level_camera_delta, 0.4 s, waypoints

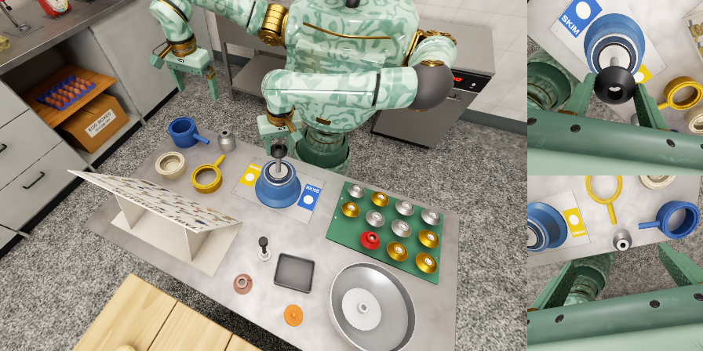R -209 433 607, 1 100 1, -90 1 43, 110. L 24 542 469, 0 100 0, -98 0 -19, 52. Base. Camera 758, -3 82 57, 100 4 0

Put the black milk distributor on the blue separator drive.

R500499499500499499500 L500536499500500499490 B500500500
